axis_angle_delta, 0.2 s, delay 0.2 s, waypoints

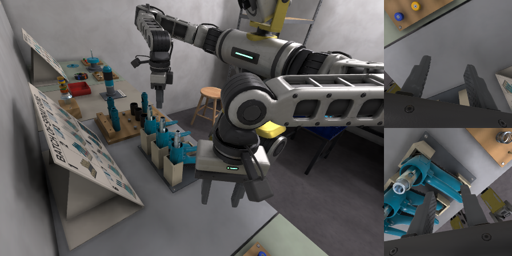R 361 -139 175, 0 0 -100, -58 -81 -1, 35. L 469 290 184, 0 0 -100, 76 -65 0, 48. Base. Camera 672 426 497, -54 -63 -56, -80 60 8

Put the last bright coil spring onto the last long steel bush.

right position: -1.9 -4.8 -3.1; rotation: 0.11 0.10 0.99 1.6
left position: 0.0 0.0 0.1; rotation: 1.00 0.01 0.01 0.1
base: -0.1 0.0 0.0
